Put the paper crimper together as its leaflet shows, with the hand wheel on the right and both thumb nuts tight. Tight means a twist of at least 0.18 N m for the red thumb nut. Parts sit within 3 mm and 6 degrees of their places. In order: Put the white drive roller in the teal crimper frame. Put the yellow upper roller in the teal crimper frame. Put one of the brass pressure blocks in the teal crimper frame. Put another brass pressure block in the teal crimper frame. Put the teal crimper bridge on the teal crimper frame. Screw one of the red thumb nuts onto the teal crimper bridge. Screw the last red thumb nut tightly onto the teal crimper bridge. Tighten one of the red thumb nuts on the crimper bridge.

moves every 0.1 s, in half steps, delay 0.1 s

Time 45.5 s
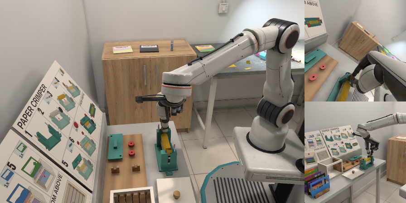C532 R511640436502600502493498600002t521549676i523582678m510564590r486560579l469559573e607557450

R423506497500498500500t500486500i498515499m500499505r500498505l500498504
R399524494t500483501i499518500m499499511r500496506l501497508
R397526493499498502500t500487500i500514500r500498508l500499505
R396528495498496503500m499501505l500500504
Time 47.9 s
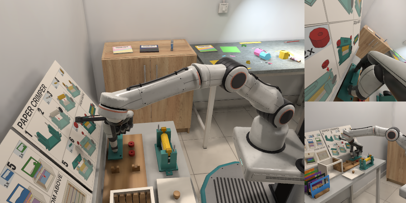C532 R461658432499600501489499599034t521528676i521605678m509562605r486557594l470555584e567587437

Rt500505500i500496500
hold
Rt500504500i500495500
Rt500503500i500495500
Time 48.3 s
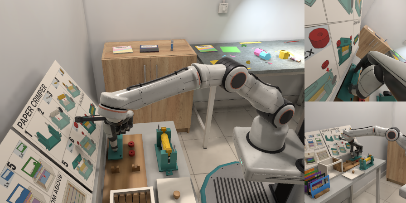C532 R461658433499600501489499599029t521532676i521603678m509562605r486557594l470555584e567587437

Rt500503500i500495500
Rt500503500i500494500
R503504499t500498500i500494500
Ri500493499
Ri500493499
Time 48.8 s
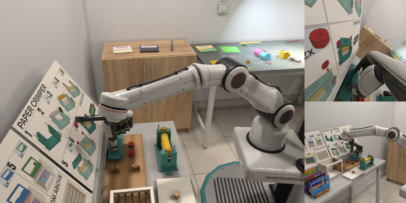C532 R461658433499600501489499599026t521534676i521600678m509562605r486557594l470555584e567587437

hold
Ri500499500
Rt501506499i501494499m500500499r500500499l500500499
Rt501513498i502488497m500500496r500500496l500500496
R503498499t502517497i503483496m500500495l501500496
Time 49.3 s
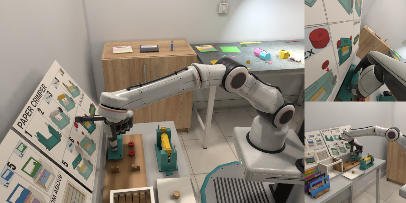C532 R461658433499600501489499599024t521534676i521596678m509562604r486557593l470555584e567587437

R503476499t501515497m500500495r500500496l501501496
R503446499t501516497i502483496m500500496r500500496l501501496
R503418502m500500496r500500496
R509408501500500500500m500500496r500501496l500501497
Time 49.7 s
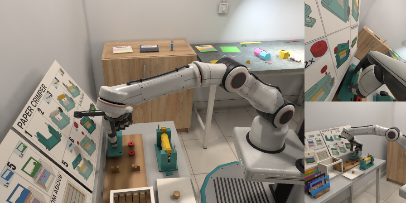C532 R461651432499600500489500599022t521535676i522595678m509562598r486557587l470556578e567587437

R523412497m500500496r500501496l500501497
R539418493m500500496r500501496l500501497
R564436489m500500496r500501496l500501497
R585456485
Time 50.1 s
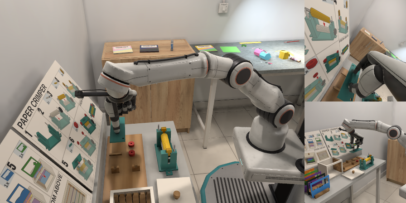C532 R467633431499600500489500599022t521535676i522595678m509562592r486558583l470558574e571583437

R594476481m500501497r499502498l500501498
R600490480
R603498479
R601498478t502516496m500501500r500502499
